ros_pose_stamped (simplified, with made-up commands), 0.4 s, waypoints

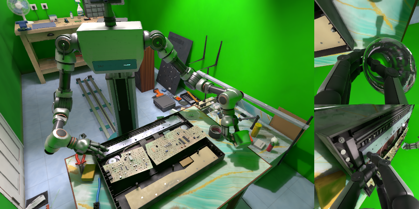R 513 -104 66, 3 77 -63, -20 62 76, 0, tips 0 25 136, 23 9 154, 0 33 156, -23 9 155. L 550 623 118, 46 11 -88, -10 99 7, 0, tips 0 8 143, 23 -4 146, 0 -7 146, -23 -4 146. Base. Camera 1162 116 882, -78 11 -61, 13 99 0
right_pose: {position: {x: 0.5130, y: -0.1042, z: 0.0662}, orientation: {x: -0.086, y: 0.899, z: 0.425, w: 0.057}}
right_gripper: {position: 0.0000}
right_thumb: {thumb_x: 0.0000, thumb_y: 0.0252, thumb_z: 0.1364}
right_index: {index_x: 0.0230, index_y: 0.0088, index_z: 0.1540}
right_middle: {middle_x: 0.0000, middle_y: 0.0333, middle_z: 0.1560}
right_ring: {ring_x: -0.0230, ring_y: 0.0091, ring_z: 0.1552}
left_pose: {position: {x: 0.5498, y: 0.6226, z: 0.1177}, orientation: {x: -0.043, y: 0.969, z: 0.045, w: 0.240}}
left_gripper: {position: 0.0000}
left_thumb: {thumb_x: 0.0000, thumb_y: 0.0078, thumb_z: 0.1435}
left_index: {index_x: 0.0230, index_y: -0.0039, index_z: 0.1459}
left_middle: {middle_x: 0.0000, middle_y: -0.0065, middle_z: 0.1459}
left_ring: {ring_x: -0.0230, ring_y: -0.0043, ring_z: 0.1459}
base: {forward: 0.0000, left: 0.0000, turn_left: 0.000}

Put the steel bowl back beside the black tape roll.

right_pose: {position: {x: 0.5130, y: -0.1043, z: 0.0659}, orientation: {x: -0.086, y: 0.899, z: 0.425, w: 0.057}}
right_thumb: {thumb_x: 0.0000, thumb_y: 0.0306, thumb_z: 0.1316}
right_index: {index_x: 0.0230, index_y: 0.0065, index_z: 0.1533}
right_middle: {middle_x: 0.0000, middle_y: 0.0220, middle_z: 0.1557}
right_ring: {ring_x: -0.0230, ring_y: 0.0090, ring_z: 0.1552}
left_pose: {position: {x: 0.4738, y: 0.5966, z: 0.1303}, orientation: {x: 0.242, y: 0.954, z: 0.086, w: 0.153}}
left_thumb: {thumb_x: 0.0000, thumb_y: -0.0158, thumb_z: 0.1299}
left_index: {index_x: 0.0230, index_y: 0.0080, index_z: 0.1398}
left_middle: {middle_x: 0.0000, middle_y: 0.0128, middle_z: 0.1356}
left_ring: {ring_x: -0.0230, ring_y: 0.0095, ring_z: 0.1389}
base: {forward: -0.0001, left: 0.0000, turn_left: 0.000}
